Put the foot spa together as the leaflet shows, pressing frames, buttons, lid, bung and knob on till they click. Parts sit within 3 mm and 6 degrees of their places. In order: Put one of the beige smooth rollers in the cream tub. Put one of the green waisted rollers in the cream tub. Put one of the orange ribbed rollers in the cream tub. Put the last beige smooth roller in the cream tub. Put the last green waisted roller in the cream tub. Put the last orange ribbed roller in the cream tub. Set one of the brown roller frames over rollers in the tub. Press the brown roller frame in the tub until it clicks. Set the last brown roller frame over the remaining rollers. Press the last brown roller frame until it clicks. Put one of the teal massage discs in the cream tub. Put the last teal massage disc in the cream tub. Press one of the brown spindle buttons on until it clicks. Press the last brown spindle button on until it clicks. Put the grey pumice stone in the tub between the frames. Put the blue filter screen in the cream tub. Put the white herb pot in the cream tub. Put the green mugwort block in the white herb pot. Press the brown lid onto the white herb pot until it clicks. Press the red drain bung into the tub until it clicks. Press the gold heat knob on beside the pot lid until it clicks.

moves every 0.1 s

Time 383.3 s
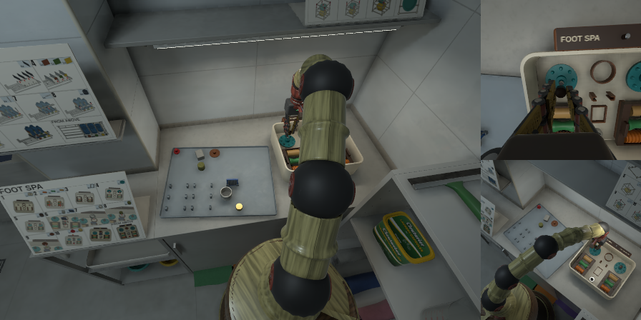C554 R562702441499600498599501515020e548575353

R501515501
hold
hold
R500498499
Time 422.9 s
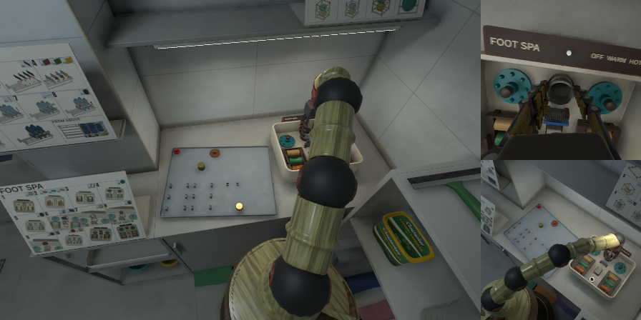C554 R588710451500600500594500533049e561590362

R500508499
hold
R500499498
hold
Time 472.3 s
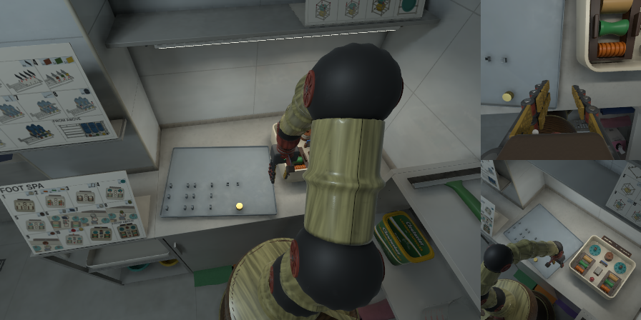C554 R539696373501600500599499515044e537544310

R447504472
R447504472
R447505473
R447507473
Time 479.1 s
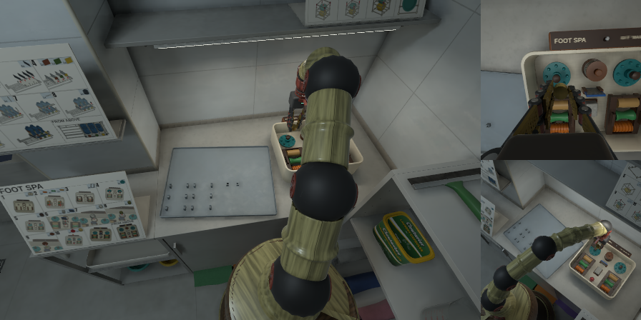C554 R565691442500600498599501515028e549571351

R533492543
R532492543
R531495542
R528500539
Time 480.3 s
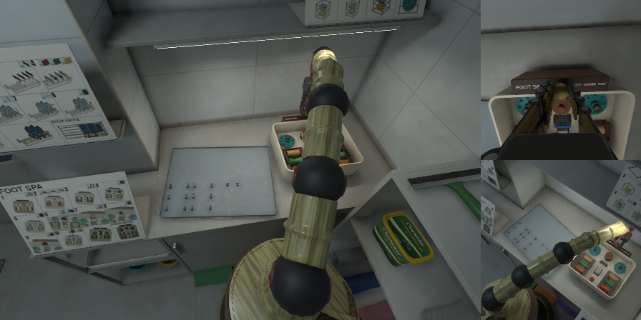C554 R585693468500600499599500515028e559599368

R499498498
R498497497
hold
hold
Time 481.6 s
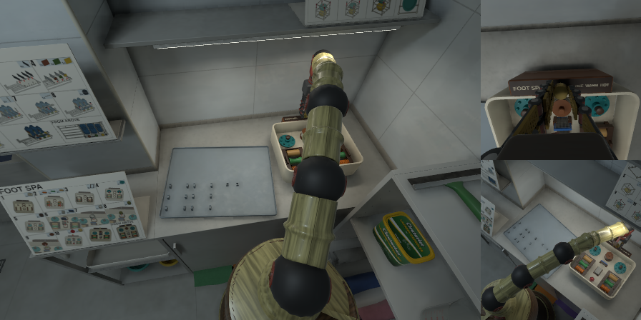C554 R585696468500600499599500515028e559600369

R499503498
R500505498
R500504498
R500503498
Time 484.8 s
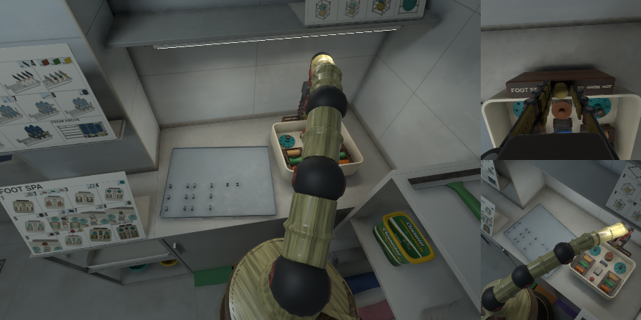C554 R585698468500600499599500515038e559601369

R502476485500500500540
R504476470500500500540
R506480456500500500540
R507484449500500501540
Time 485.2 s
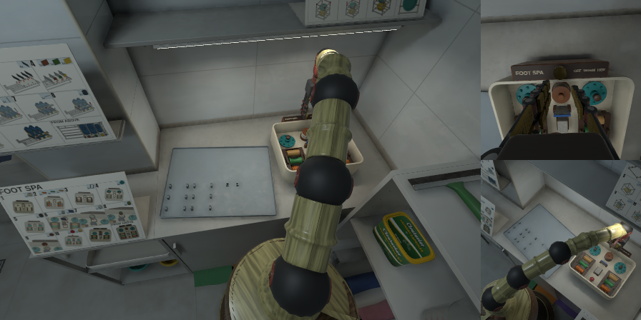C554 R586689458500600499599500515044e559586361

R508488447500500501540
R508488448499500500538
R507489450
R506490454499500500500
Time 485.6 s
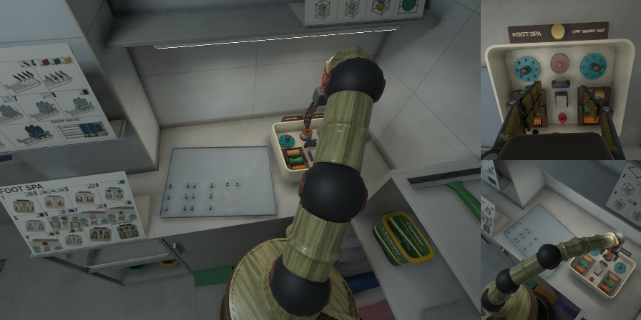C554 R590685438500600500599500515079e560569347

R505492463
R504493473
R502495486
hold
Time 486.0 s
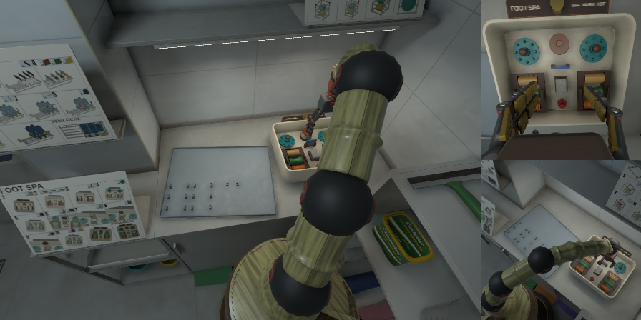C554 R591682427500600500599500515090e560562340

hold
hold
hold
hold
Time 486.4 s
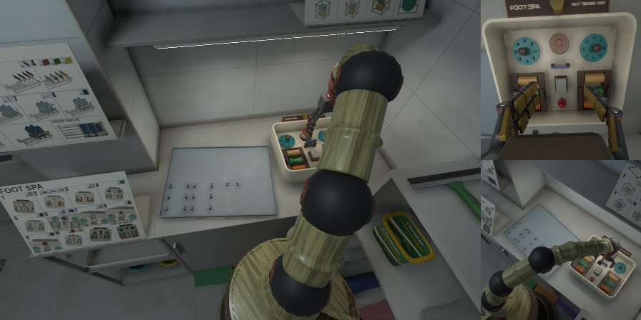C554 R591682426500600499599501515090e560562340

R500497498
R500497498
hold
hold
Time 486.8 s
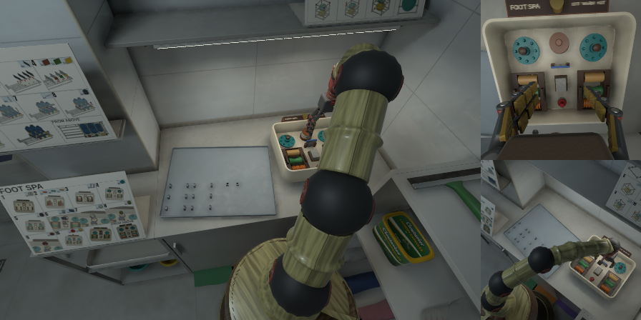C554 R591682426500600499599501515090e560562340

hold
hold
hold
hold
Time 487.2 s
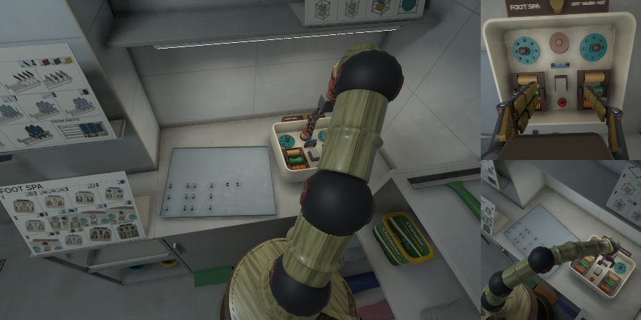C554 R591682426500600499599501515090e560562340

hold
hold
hold
hold
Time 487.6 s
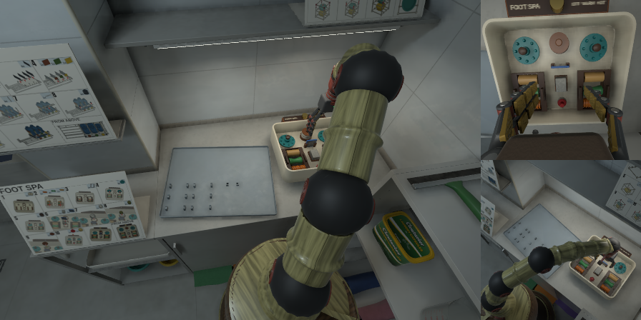C554 R591682426500600499599501515090e560562340

done
